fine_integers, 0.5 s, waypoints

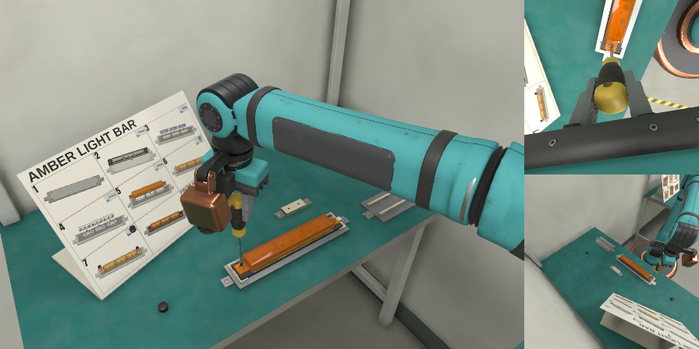R 498 100 197, 0 0 -100, -91 -42 0, 31. Camera 26 399 732, 62 -47 -63, -61 -79 -1
49775,9976,19719,26486,-16889,9,3116

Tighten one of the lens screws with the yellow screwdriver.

49991,9946,19609,12257,-28899,-31,2163
